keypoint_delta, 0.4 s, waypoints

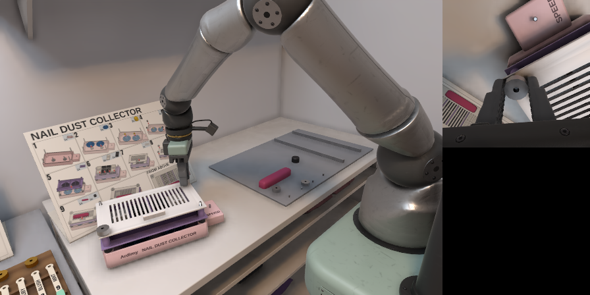R -120 385 705, 0 100 0, -2 0 -100, 26. Base. Camera 492, -2 39 92, 100 5 0

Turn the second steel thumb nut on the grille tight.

R500502499502499516501500487 B500500500
